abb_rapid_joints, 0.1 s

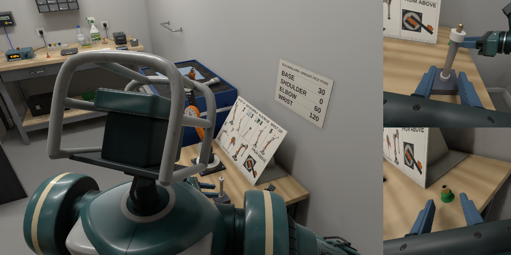R joints 26 44 -61 90 -26 -47 -87, 565 -282 35, 89 -13 -43, -14 -99 1, 46. L joints 24 7 -33 70 -100 42 -70, 533 -64 70, 36 -87 -34, -93 -38 0, 40. Torso joints 389. Base. Camera -293 -158 904, 83 18 -52, 18 -98 -5
T_ROB_R: MoveAbsJ [26.3,43.9,-61.4,90.1,-26.3,-46.7,-87.2], vmax, fine, tool0;
T_ROB_R: g_MoveTo 45.6;
T_ROB_L: MoveAbsJ [24.4,6.6,-33.3,70.3,-99.5,42.4,-70.2], vmax, fine, tool0;
T_ROB_L: g_MoveTo 39.7;
Set_torso [389.0];
Set_base [0.0,0.0,0.0];

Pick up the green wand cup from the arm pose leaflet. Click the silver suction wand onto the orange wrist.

T_ROB_R: MoveAbsJ [28.5,41.4,-61.4,84.5,-26.0,-43.6,-87.2], vmax, fine, tool0;
T_ROB_L: MoveAbsJ [26.4,3.6,-34.0,65.2,-99.2,41.3,-72.1], vmax, fine, tool0;
Set_base [0.0,-0.1,0.0];
